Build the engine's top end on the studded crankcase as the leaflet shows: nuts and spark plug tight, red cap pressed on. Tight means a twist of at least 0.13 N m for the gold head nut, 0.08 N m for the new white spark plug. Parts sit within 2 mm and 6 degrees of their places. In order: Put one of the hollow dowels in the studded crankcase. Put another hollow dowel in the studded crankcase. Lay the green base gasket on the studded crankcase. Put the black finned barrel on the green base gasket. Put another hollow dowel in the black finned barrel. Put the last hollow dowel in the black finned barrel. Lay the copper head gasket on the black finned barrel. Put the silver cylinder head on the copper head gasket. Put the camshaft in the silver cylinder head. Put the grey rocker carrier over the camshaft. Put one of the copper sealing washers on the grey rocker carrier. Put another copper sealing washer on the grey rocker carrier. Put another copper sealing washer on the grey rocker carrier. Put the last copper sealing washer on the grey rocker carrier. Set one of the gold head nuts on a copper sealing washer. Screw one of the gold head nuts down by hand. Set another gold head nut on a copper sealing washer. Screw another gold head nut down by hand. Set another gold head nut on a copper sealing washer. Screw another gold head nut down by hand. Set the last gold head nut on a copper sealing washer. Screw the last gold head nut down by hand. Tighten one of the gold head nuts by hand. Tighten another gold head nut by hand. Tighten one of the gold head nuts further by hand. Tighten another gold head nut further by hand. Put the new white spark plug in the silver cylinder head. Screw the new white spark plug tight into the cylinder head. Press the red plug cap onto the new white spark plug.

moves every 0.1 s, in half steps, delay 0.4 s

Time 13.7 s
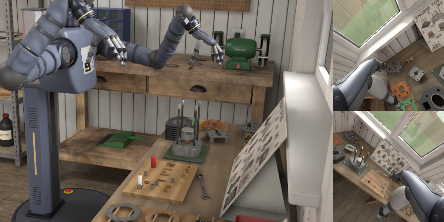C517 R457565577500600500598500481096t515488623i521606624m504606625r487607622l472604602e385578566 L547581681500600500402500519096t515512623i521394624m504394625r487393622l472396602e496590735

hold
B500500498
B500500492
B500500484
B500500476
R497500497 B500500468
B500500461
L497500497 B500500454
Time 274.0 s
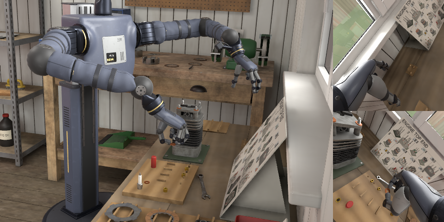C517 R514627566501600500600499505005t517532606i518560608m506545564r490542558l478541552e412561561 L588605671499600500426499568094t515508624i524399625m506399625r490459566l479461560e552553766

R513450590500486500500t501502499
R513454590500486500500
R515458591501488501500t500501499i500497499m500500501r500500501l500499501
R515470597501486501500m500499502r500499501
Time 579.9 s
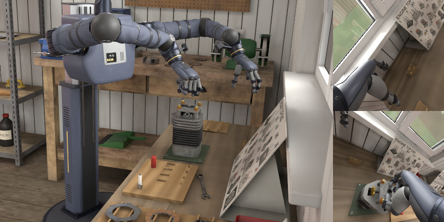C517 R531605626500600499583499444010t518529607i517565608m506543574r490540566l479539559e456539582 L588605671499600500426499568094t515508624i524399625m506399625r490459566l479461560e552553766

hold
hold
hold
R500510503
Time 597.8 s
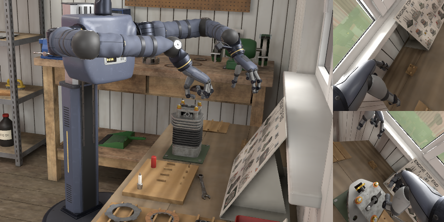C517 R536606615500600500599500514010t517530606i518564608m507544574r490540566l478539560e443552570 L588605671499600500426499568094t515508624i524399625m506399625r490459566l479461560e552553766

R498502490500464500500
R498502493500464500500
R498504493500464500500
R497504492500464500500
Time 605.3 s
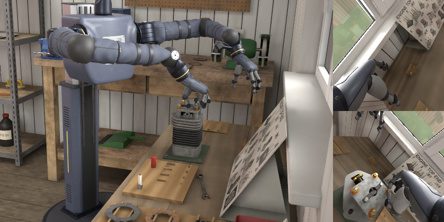C517 R535613609501600500600499508001t514535606i519558608m507545563r490543556l478542551e440555568 L588605671499600500426499568094t515508624i524399625m506399625r490459566l479461560e552553766

Rt500497501i500503500
Rt500496501i500504500
Rt501496501i500506500m500499503r500499502l500499501
Rt502497500i499504500m500499506r500496503l500499504
Rt503499500r500498506l500499503
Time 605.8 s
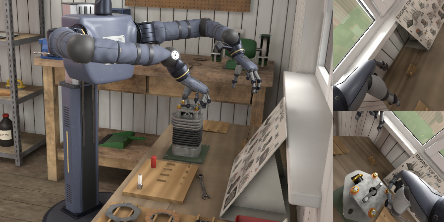C517 R534613609501600500600499507004t514533606i519559608m507545563r490543556l478542551e440555568 L588605671499600500426499568094t515508624i524399625m506399625r490459566l479461560e552553766

Rm500500506r500499504l501499505
Rt502500500m499500505r500500503l500500503
Rm499500505r500501504l500500503
Rl500500502
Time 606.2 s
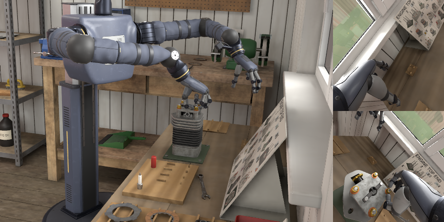C517 R534613609501600500600499507010t515529607i518564608m507544568r490540559l478540554e440555568 L588605671499600500426499568094t515508624i524399625m506399625r490459566l479461560e552553766

hold
Rr500500502
Rl501499501
Rr500499501
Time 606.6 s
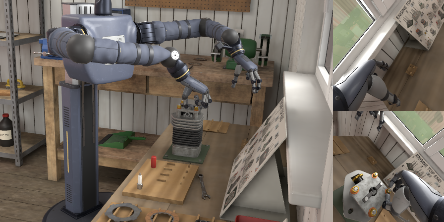C517 R534613609501600500600499507010t517529607i518565608m506544574r490541564l478540558e440555568 L588605671499600500426499568094t515508624i524399625m506399625r490459566l479461560e552553766

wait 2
R500500500500494500500
R500500500500488500500
R499500499500480500500
R500498500500472500500
R500498500500468500500
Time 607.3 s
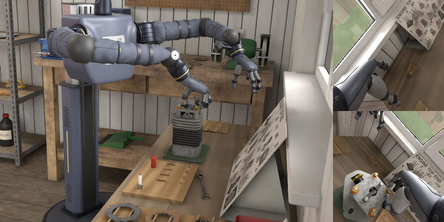C517 R534613609501600500600499509010t517529607i518565608m506544574r490540566l479539559e440555568 L588605671499600500426499568094t515508624i524399625m506399625r490459566l479461560e552553766

R500500500500466500500
R500502500500466500500
R500500500500466500500
R500500500500464500500
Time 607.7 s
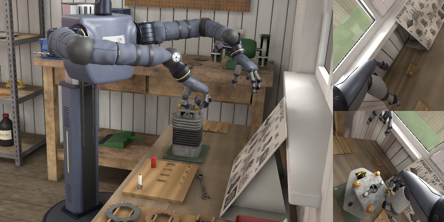C517 R534613609501600500596499528010t517529607i518565608m506544574r490540566l479539559e439556568 L588605671499600500426499568094t515508624i524399625m506399625r490459566l479461560e552553766

R501498499500464500500
R500500500500468500500e512508505
R500500500500472500500
R501500499500478500500
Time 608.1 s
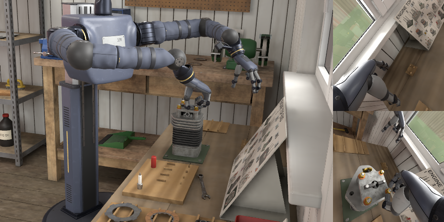C517 R534613609501600500585499553010t517529607i518565608m506544574r490540566l479539559e440561568 L588605671499600500426499568094t515508624i524399625m506399625r490459566l479461560e552553766

R501500501500486500500
R499500501500492500500
hold
hold
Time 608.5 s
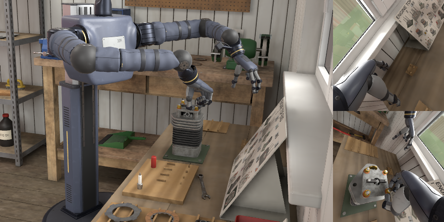C517 R535613609500600500572499570010t517529607i518565608m506544574r490540566l479539559e443563570 L588605671499600500426499568094t515508624i524399625m506399625r490459566l479461560e552554766

hold
Rt500505500i500495500
hold
Ri500495500
R500500500i501495500
Rt501497500i501495500
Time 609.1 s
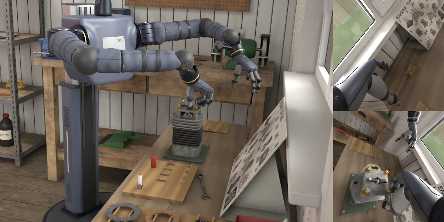C517 R535613609500600500569499572010t517529607i518565608m506544574r490540566l479539559e443564570 L588605671499600500426499568094t515508624i524399625m506399625r490459566l479461560e552554766

Rt501500498i501496498
Rt501509495i502491494m500500498r500500498l500500498
Rt502516491i503485489m500500497r500500497
Rt501510495i502489493l501500497
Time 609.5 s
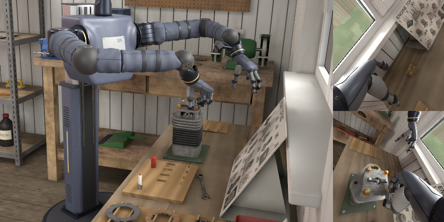C517 R535613609500600500569499572003t517534607i518560609m506544574r490540566l479539559e443564570 L588605671499600500426499568094t515508624i524399625m506399625r490459566l479461560e552554766

Rt500508496i501491494m500500497r500500497
Rt501510495i502489493m500500497r500500497l501501497
Rt500509495m501500497
Rt501508496i502491494m501500497r500500497l500500498
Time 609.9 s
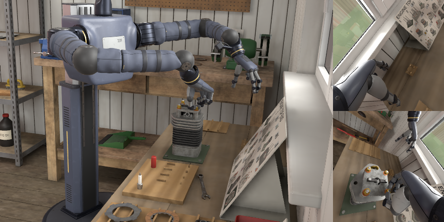C517 R535613609500600500569499572002t518534606i519558608m506544572r490540563l479539557e444564570 L588605671499600500426499568094t515508624i524399625m506399625r490459566l479461560e552554766

Rt500509495i500489493m500500497l500500498
Rt500511494i500487492m500500497r500501497l500500498
Rt501513493i501486491m500500497l500501498
Rt502515492i503483490m500500497
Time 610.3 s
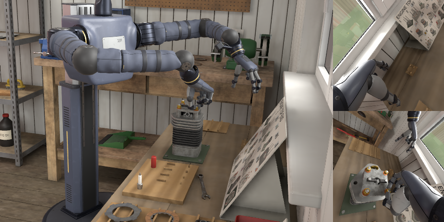C517 R535613609501600500569499572002t519534606i521558608m507544568r491540560l479540554e444564570 L589605671499600500426499568094t515508624i524399625m506399625r490459566l479461560e552554766

Rt502518490i502481488m500501498r499501498l500501499
Ri502480487l500501499
Rt503517490i503482488m500501499r499501499
Rt503518489i504481487r500502499
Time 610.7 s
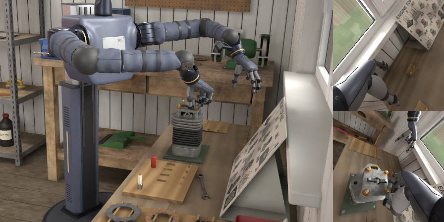C517 R535613609500600501569499572002t518534606i520558608m507544564r491541558l479540552e443564570 L589605671499600500426499568094t515508624i524399625m506399625r490459566l479461560e552554766

hold
hold
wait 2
R500500497500514500500
R500500497500526500500
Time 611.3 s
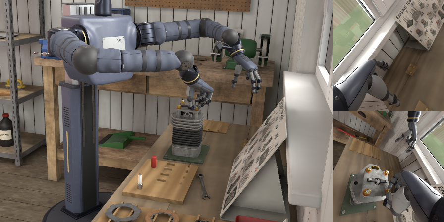C517 R535613609501600501569499572002t517534606i518558608m506545562r490543556l478541551e443564570 L588605671499600500426499568094t515508624i524399625m506399625r490459566l479461560e552554766

R500500497500528500500
R500500497500528500500
R499500499500528500500
R499500499499528501500
R499500499500530500500
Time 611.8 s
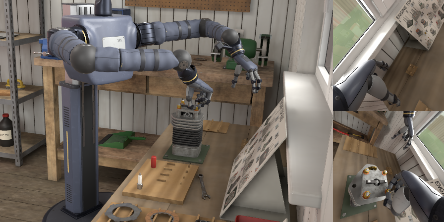C517 R535613609501600500579499562002t516534606i518558608m506545562r490543556l478541551e441562569 L588605671499600500426499568094t515508624i524399625m506399625r490459566l479461560e552554766

R499500499500530500500e496476499
R497500500500528500500
R497500500500528500500
R497500500500528500500
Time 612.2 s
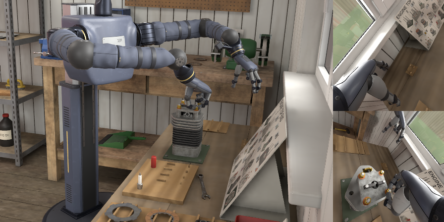C517 R535613609501600500590499543002t516535606i518557608m506545562r490543556l478541551e439558568 L589605671499600500426499568094t515508624i524399625m506399625r490459566l479461560e552554766

R497500500500528500500t506518489
R497500500500528500500
R497500500499528501500
R497500497500530503500e509486505
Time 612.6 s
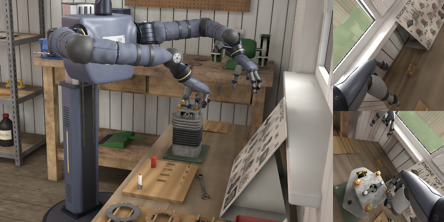C517 R535613609501600500597499522001t515535606i518557608m506545562r490543556l478541551e439554568 L589605671499600500426499568094t515508624i524399625m506399625r490459566l479461560e552553766

R497500497501528501500
R499500499500518500500
hold
hold
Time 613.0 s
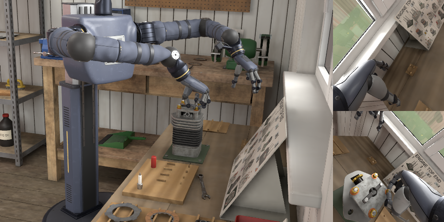C517 R535613609501600500600499501002t514535606i519557608m506545562r490543556l478541551e441552569 L589605671499600500426499568094t515508624i524399625m506399625r490459566l479461560e552553766

Rt508519489
hold
hold
hold
hold
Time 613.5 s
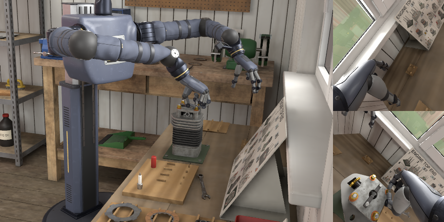C517 R535613609501600500600499494002t514535606i519557608m506545562r490543556l478541551e441552569 L588605671499600500426499568094t515508624i524399625m506399625r490459566l479461560e552553766

Rt505510495i502490494
Rt500501500i500499500
Rt500498500i500501500
Rt500497501i499503500
Rt500496500i499504499
R499500501t501495500i499507500m500499503r500499502l500499501
R499500501t502497500i499505500m500499506r500496503l501497503
Rt503499500m500500507r500499505l500498505
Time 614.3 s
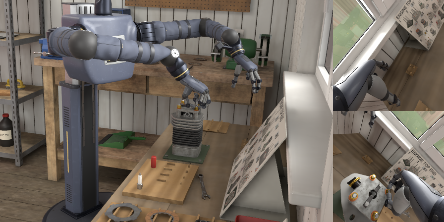C517 R535613609501600500600499493003t513534606i519558609m506545562r490543556l478541551e441552569 L588605671499600500426499568094t515508624i524399625m506399625r490459566l479461560e552553766

Rm500500506r500499503
Rm500500505r500501505l500500503
Rt501500500m500499504r500499505
Rr500499505l501500502
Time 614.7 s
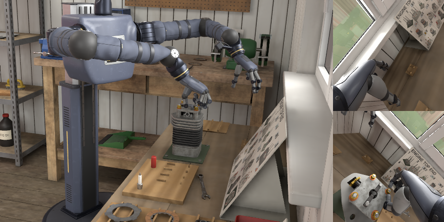C517 R534613609500600500600500493011t515529606i518565608m506544567r490541558l479539553e441552569 L588605671499600500426499568094t515508624i524399625m506399625r490459566l479461560e552553766

Rm500500502r500500502
Rr500500501l501500502
Rl500500502
hold
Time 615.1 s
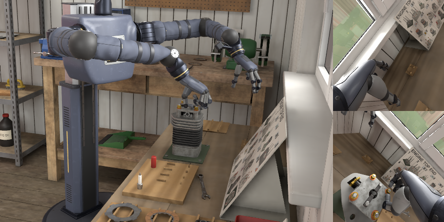C517 R534613609500600500600500493010t517529606i517565608m506543573r490540564l478539557e441552569 L588605671499600500426499568094t515508624i524399625m506399625r490459566l479461560e552553766

hold
R500486500
R497468500
R487456502500510500500
R476452505500520500500
R469462507500526500500i500499499
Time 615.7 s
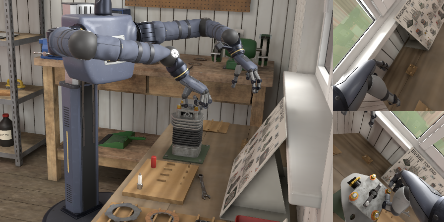C517 R534613609500600500600500493011t517529606i517565608m507544574r490540566l479539559e441551569 L588605671499600500426499568094t515508624i524399625m506399625r490459566l479461560e552553766

R465478509499530501500e494472503
R465500509499532501500e497478503
R465516509500534500500
R465522509501532501500
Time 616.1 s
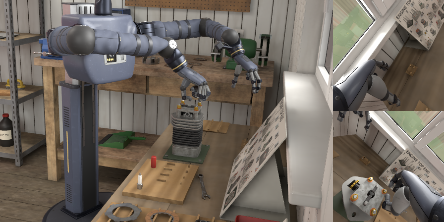C517 R531603610501600500599499483011t517529606i517565608m507544574r490540566l479539559e439546569 L588605671499600500426499568094t515508624i524399625m506399625r490459566l479461560e552553766

R469524507501528501500
R478520504499520501500
R486514504499512501500
R493508505
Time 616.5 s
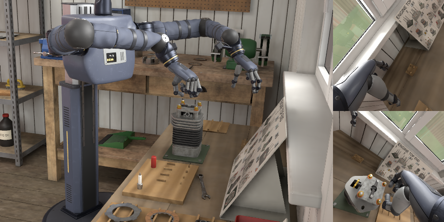C517 R523604612501600500591499459010t517529606i518565608m507544574r490540566l479539559e439544569 L588605671499600500426499568094t515508624i524399625m506399625r490459566l479461560e552553766

hold
R500500500500500500500
hold
R500502500
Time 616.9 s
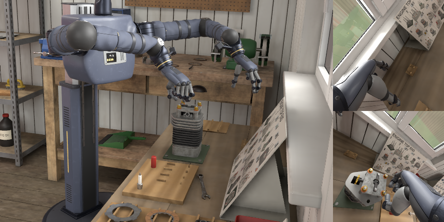C517 R519608613500600500585500447010t517529606i518565608m507544574r490540566l479539559e440545570 L588605671499600500426499568094t515508624i524399625m506399625r490459566l479461560e552553766

R500510500500502500500
R500518500500504500500
R501522499500504500500
R500522500
R500514500
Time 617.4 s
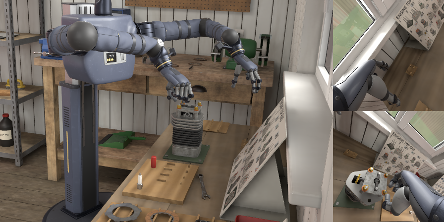C517 R519609613500600500584500446010t517529606i518565608m507544574r490540566l479539559e440546570 L588605671499600500426499568094t515508624i524399625m506399625r490459566l479461560e552553766

hold
hold
Rt500504500i500496500
Rt501505500i501495500
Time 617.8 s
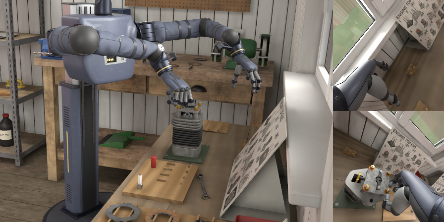C517 R519613613500600500583500445010t517529606i518565608m507544574r490540566l479539559e441549570 L588605671499600500426499568094t515508624i524399625m506399625r490459566l479461560e552553766

hold
Rt500503500i500495500
Rt500497499i500495500
Rt500498499i500499500
Rt501506496i501494496m500500498r500500499l500500499
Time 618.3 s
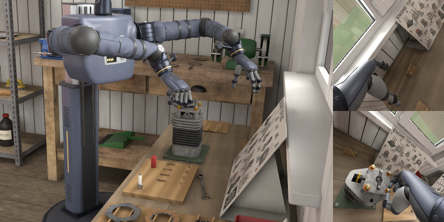C517 R519613613500600500583500445005t518532607i518560608m507544574r490540566l479539559e441549570 L588605671499600500426499568094t515508624i524399625m506399625r490459566l479461560e552553766

Rt502515493i503488491m500500497r500500497l501500497
Rt502519490i504484488m500500497
Ri504484489m500500497r500500497l501501497
Rt502519490i504482488m500500497r500500497l501501497
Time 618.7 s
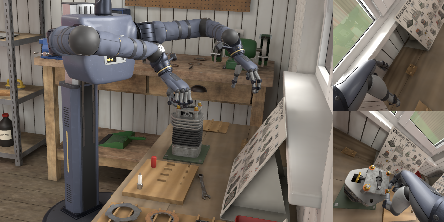C517 R519613612500600500583500445004t518532606i518558608m507544574r490540566l479539559e441549570 L589605671499600500426499568094t515508624i524399625m506399625r490459566l479461560e552553766

Rm500500497
Rm500500497r500500497l500500498
hold
Rm500500497r500500497l500500498
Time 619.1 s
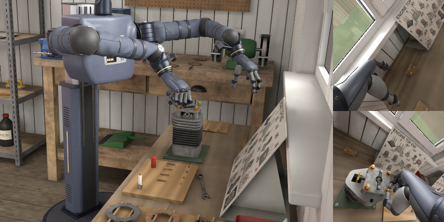C517 R519613613500600500583500445002t518534606i518558608m507544570r490540562l479540555e441549570 L588605671499600500426499568094t515508624i524399625m506399625r490459566l479461560e552553766

hold
Rm500500497r499501498l500501498
R500500500500502500500
R500500500500512500500
R500500500500524500500m500501499r500501499l500501499
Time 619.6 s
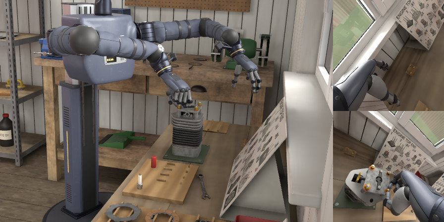C517 R519613613500600500583500445002t518534606i518558608m507544566r491540558l479540552e441549570 L588605671499600500426499568094t515508624i524399625m506399625r490459566l479461560e552553766

R500500500500528500500e523494513
R500500500500528500500
R500500500500528500500r500502499
R500500500500528500500
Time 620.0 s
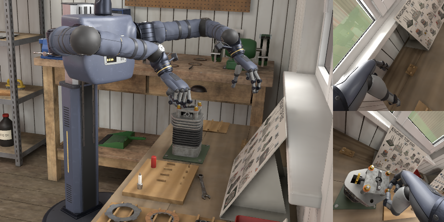C517 R519613613501600500578500437002t517534606i518558608m507544564r490541557l478541551e444549571 L588605671499600500426499568094t515508624i524399625m506399625r490459566l479461560e552553766

R500500500500528500500
R499500501500528500500
R501500501501528501500
R501500501501528501500e523500516
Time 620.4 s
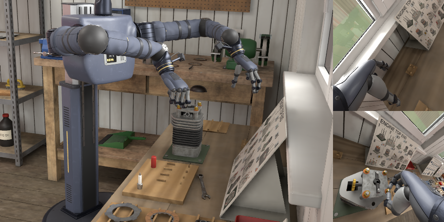C517 R519613613501600500563499422002t515534606i518557608m507545563r490543556l478542551e449548574 L588605671499600500426499568094t515508624i524399625m506399625r490459566l479461560e552554766

R501500501500528500500
R500500503500528500500
R499500501500528500500
R499500501500528500500t507518488i504483488e519488517
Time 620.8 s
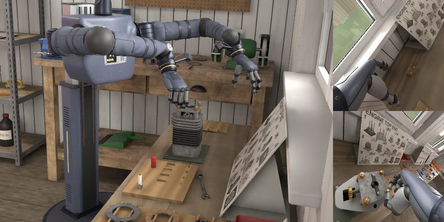C517 R519613613501600500544500410002t515534606i518557608m507545563r490543556l478542551e454549577 L588605671499600500426499568094t515508624i524399625m506399625r490459566l479461560e552553766

R499500501500528503500e521476522
R499500501500526503500
R499500501500516500500
hold
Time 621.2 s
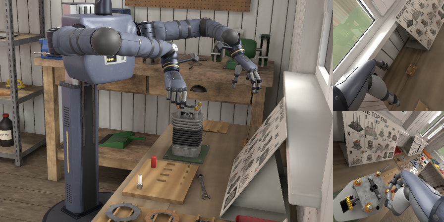C517 R519613613501600500524500403001t514535606i518557608m507545563r490543556l478542551e458549580 L588605671499600500426499568094t515508624i524399625m506399625r490459566l479461560e552553766

hold
hold
hold
hold
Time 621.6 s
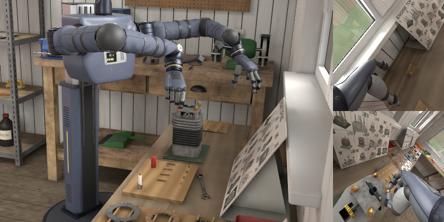C517 R519613613501600500512500401001t514535606i519557608m507545563r490543556l478542551e460547583 L588605671499600500426499568094t515508624i524399625m506399625r490459566l479461560e552553766

hold
Rt504510495i502491495
Rt499500500i500499500
Rt500498500i500501500
Rt500497500i499503500
Rt500496500i499504500
Rt501495501i499506500m500499503r500499502l500499501
R500500500t502497500m500499506r500496503l500498505
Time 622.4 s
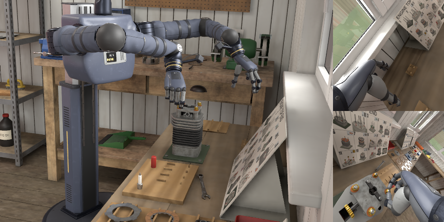C517 R518613613500600500512500401002t514534606i519558608m507545563r490543556l478542551e460547583 L588605671499600500426499568094t515508624i524399625m506399625r490459566l479461560e552553766

Rt503499500r500499505l500499504
Rm500500506r500499504l501498504
Rm500500505r500501505l501499504
Rm500500505r500499505l501499504
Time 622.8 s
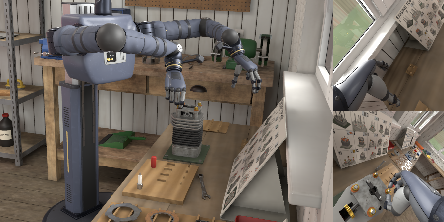C517 R518613613500600500512500401010t515529607i518564608m507544566r490542557l478540552e460548583 L588605671499600500426499568094t515508624i524399625m506399625r490459566l479461560e552553766

hold
Rr500500502
Rr500500501l500500501
hold
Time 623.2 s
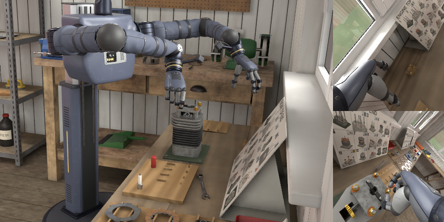C517 R519613613500600500512500401010t517529606i518565608m507544573r490541563l479539558e460548583 L588605671499600500426499568094t515508624i524399625m506399625r490459566l479461560e552553766

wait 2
R500500500500496500500
R500500500500488500500e493490496
R499500499500480500500
R499498499500474500500
R500498500500468500500
R500500500500466500500
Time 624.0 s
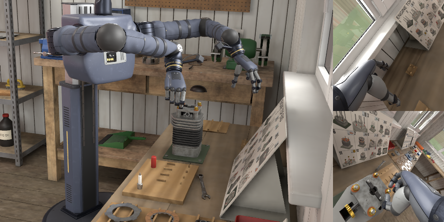C517 R519613613500600500514500401010t517529606i518565608m507544574r490540566l479539560e460547582 L588605671499600500426499568094t515508624i524399625m506399625r490459566l479461560e552553766

R499500499500468500500
R499500499500468500500
R500500500500466500500
R500500500501466499500e472492483
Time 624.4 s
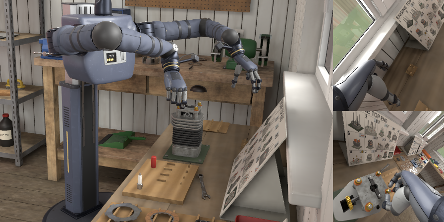C517 R519613613500600500535500406010t517529606i518565608m507544574r490540566l479539560e456546579 L588605671499600500426499568094t515508624i524399625m506399625r490459566l479461560e552553766

R499498499501468499500
R500498497500472500500
R499500499500480500500
R500500500500486500500
